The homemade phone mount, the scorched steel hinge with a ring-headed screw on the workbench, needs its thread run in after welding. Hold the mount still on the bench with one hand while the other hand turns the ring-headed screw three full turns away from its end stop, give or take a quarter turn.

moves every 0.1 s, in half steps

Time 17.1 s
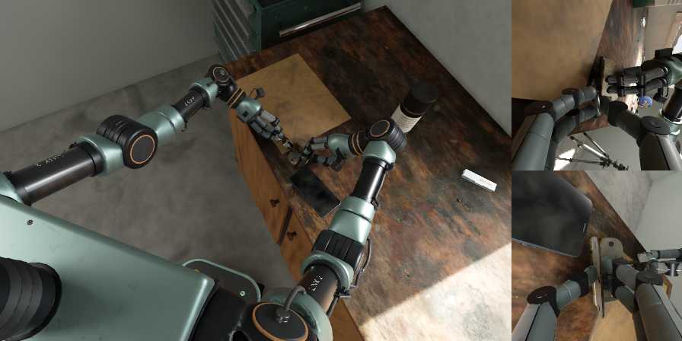C566 R538701349433572516437433538000t500494644i512507647m488506647e539660269 L516696364575546453540411476001t500510644i512491645m488492645e430642329

Lt500485492i500512495m500511495
Rt500521488i500474485m500474484 L495496496496498502500t500487493i500510496m500509496
L495496496482490509500t500486493i500511496m500508497
L494496498465480521500t500487493
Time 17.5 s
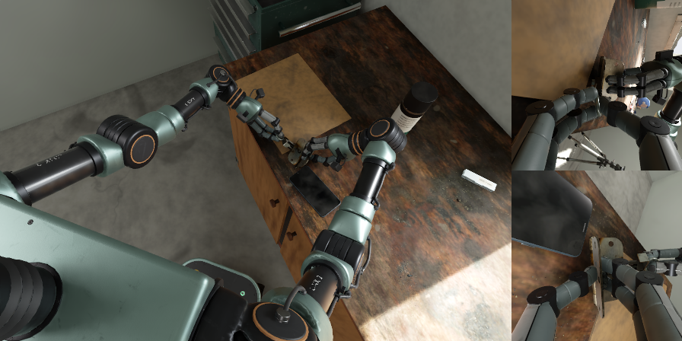C566 R538701349433572516437433538000t500494644i512507647m488506647e539660269 L516696364575546453542412479000t500507643i512493644m488495644e430642329

L494496498444466535500t500490495i500508497m500505498
L494496498428454545500t500494497i500505498m500502499
L495496496417448549500t500493497i500506498m500503499
L495496496417448549500t500491496
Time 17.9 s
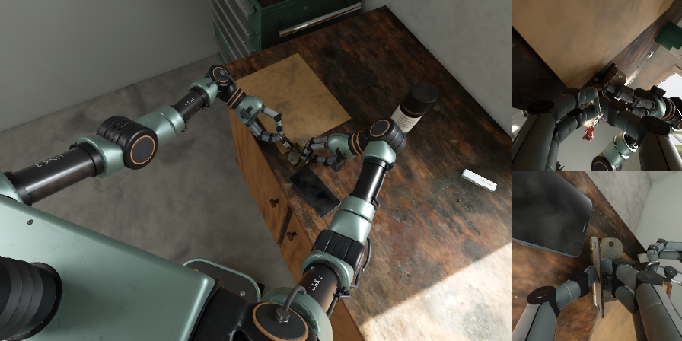C566 R538701349433572516437433538000t500494644i512507647m488506646e539660269 L516697364575547453564432536000t500508643i512493645m488495644e430643328

L496496499416448550500t500490495i500508497m500505498
L495496496416448550500t500491496i500508497
L497496497416448550500m500505498
L495498496416448550500t500492497i500507498
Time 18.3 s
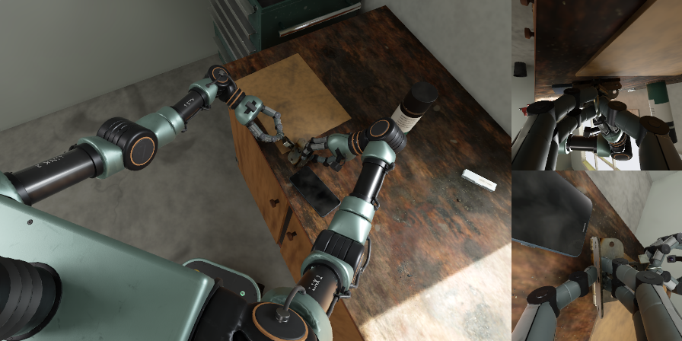C566 R538701349433572516437433539000t500494644i512507647m488506646e539660269 L516696364575546453556492582000t500507644i512493645m488494644e430643328

L495496496415448552500t500493497i500506498m500504499
L495498496417448552500t500494497m500503499
L497498497419450550500t500496498i500505498m500503499
L497498497416448550500t500497498i500504498m500502499
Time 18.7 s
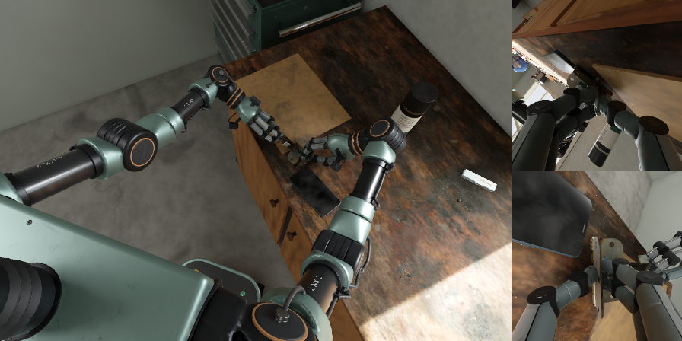C566 R538701349433572516437433539000t500494644i512507647m488506646e539660269 L515696364575547453515558581000t500507644i512492646m488494645e430644328

L497498497416448550500t500498499i500503499
L497498497417448552500t500498499m500501499
L497498497417448552500m500503499
L497498497416448550500t500497499i500504499
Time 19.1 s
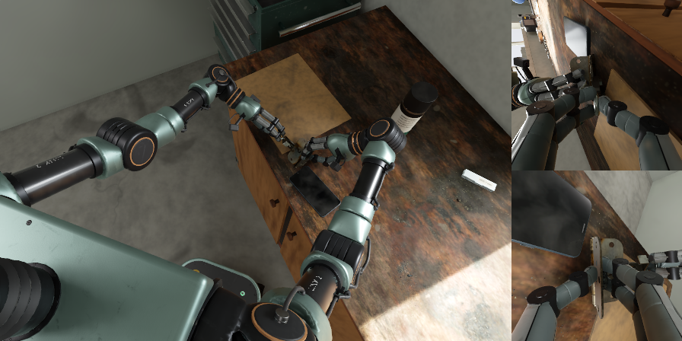C566 R537701349433572516437433539000t500494644i512507647m488506646e539660269 L515696364575547453465588531000t500508644i512492646m488492645e430644328

L497498497416448550500i500505498
L497498497416448550500t500496498
L497498497417450552500t500497499
L497498497417450552500i500504499
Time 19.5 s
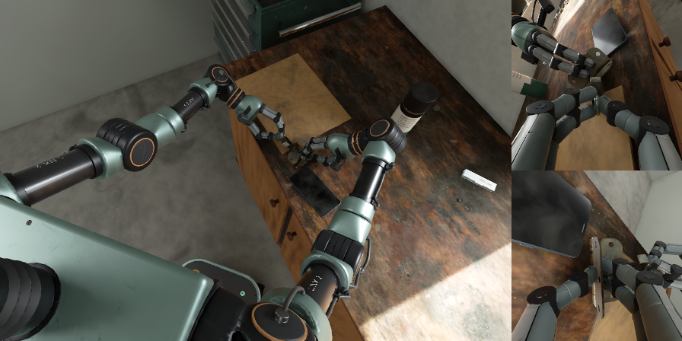C566 R537701349433572516437433539000t500494644i512507647m488506646e539660269 L515696364575546453435567463000t500508644i512492646m488493645e430643328

L497500497417450552500t500498499m500503499
Rt500520489i500474484m500474483 L497500497419450550500i500503499m500502499
L497498497433458541500t500499499i500502499
L497500497449468531500m500501500
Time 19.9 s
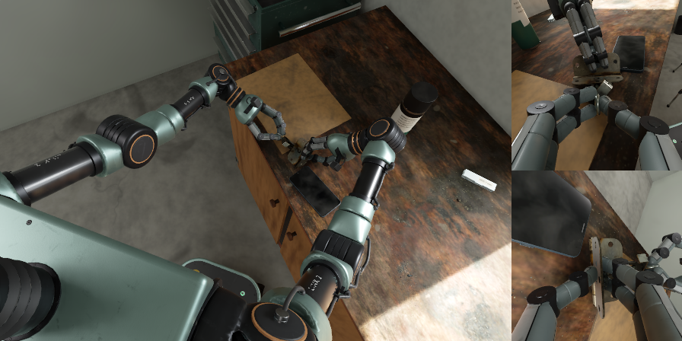C566 R537701349433572516437433538000t500494644i512507647m488506646e539660269 L516696364575547453442511419000t500509644i512492646m488493645e430643329

L497500495472484516500t500499500i500501500
Lt500501500i500499500m500499500
Lt500502500i500498500m500498500
Lt500503500i500497500m500496500
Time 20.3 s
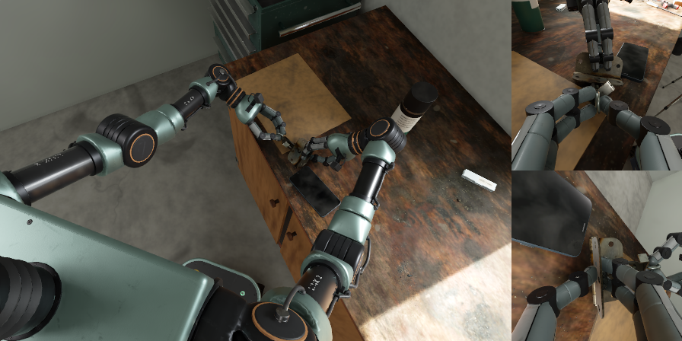C566 R538701349433572516437433538000t500494644i512507647m488506646e539660269 L516696364575546453448496415001t500510645i512491646m488492645e430642329

Lt500504500i500496500m500495500
Lt500510500i500489500m500489500
Lt500510501m500490501
Lm500492501
